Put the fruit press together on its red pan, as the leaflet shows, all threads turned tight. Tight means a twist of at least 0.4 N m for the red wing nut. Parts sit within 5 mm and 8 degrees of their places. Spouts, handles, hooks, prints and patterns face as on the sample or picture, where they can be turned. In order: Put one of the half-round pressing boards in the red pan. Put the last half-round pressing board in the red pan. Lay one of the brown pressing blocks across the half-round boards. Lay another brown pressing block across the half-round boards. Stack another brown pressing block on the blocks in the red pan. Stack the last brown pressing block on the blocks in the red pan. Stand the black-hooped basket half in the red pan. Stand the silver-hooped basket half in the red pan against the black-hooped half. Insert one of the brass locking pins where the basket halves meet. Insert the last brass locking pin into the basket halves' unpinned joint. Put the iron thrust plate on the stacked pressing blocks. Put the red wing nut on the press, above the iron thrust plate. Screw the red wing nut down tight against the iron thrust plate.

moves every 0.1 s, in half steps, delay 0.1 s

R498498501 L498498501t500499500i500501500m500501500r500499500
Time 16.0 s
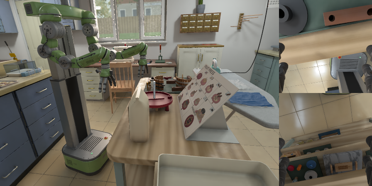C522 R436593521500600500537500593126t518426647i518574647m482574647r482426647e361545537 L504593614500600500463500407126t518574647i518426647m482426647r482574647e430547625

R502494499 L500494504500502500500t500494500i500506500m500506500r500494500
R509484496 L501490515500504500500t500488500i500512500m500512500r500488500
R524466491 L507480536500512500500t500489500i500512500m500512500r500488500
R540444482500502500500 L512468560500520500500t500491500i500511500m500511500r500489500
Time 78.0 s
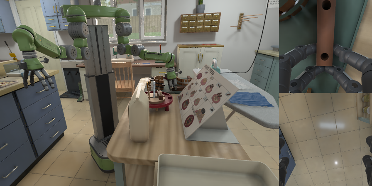C522 R363560442500600500594500466126t518426647i518574647m482574647r482426647e376526513 L563607543517599501506500400018t518516646i518481646m482494646r482504646e493534592

hold
Lt500473485
hold
L499494502
L499486502
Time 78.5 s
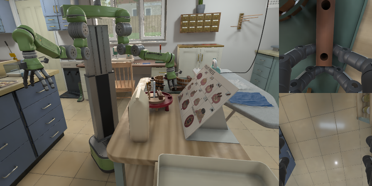C522 R363560442500600500594500466126t518426647i518574647m482574647r482426647e376526513 L563607543517599501506500400017t518515646i518481646m482494645r482504646e493534592

L494468498500504500500
L487446490500508500500
L478432480500516500500
L467430471501526498500
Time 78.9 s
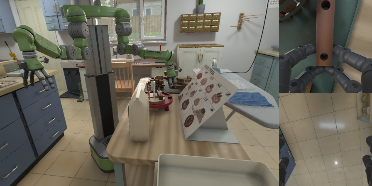C522 R363560442500600500594500466126t518426647i518574647m482574647r482426647e376525513 L561601542517599500503500400017t518515646i518481646m482494645r482504646e492532592

L460438463500534500500
L458446459500538500500
L455454460500538500500
L455460460500538500500
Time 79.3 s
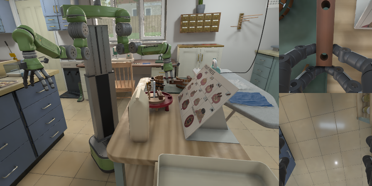C522 R362560442500600500594500466126t518426647i518574647m482574647r482426647e376526513 L554588534518598497482500402017t518515646i518481646m482494645r482504646e489527592

L455462460500538500500
L457464458499538502500
L457464458499538502500
L455462460500536500500
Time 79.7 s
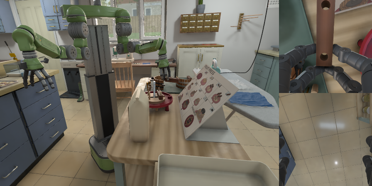C522 R362560442500600500594500466126t518426647i518574647m482574647r482426647e376526513 L544580525517598492455501410017t518515646i518481646m482494645r482504646e485526590

L455462460498536499500
L455462460497538500500
L455464460499538502500
L457464458500538500500
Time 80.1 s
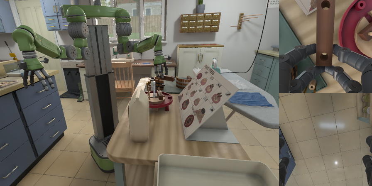C522 R362560442500600500594500466126t518426647i518574647m482574647r482426647e376526513 L535573516514598488433500425017t518515646i518481646m482494645r482504646e484525587

L458464459500538500500
L457462458499538502500
L455464460499536502500
L455464460498536499500t500473486i500540476
